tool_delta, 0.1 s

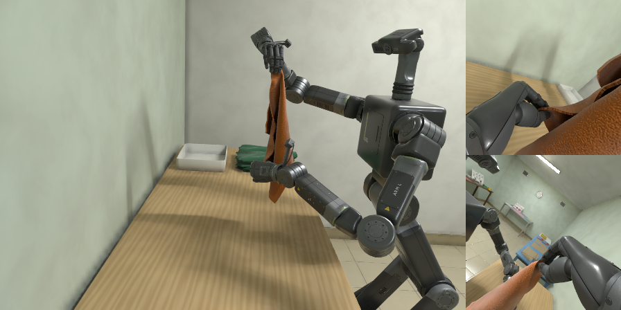R 166 69 1293, 10 86 -50, 17 -51 -84, 0, tips 16 48 121, 16 60 125, 4 55 124, -12 53 122, -28 55 109. L 128 419 1244, 11 31 94, 99 1 -12, 0, tips 15 -39 125, 21 -52 126, 6 -49 126, -13 -47 121, -28 -49 109. Base. Camera 678, 1 29 96, 100 -5 0

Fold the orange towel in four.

R503467502500499503500t504526485i503478491m500493496r500500500l500500500 L493501468501483501500t506459476i498524488m499513492r500500500l500499500 B500500500
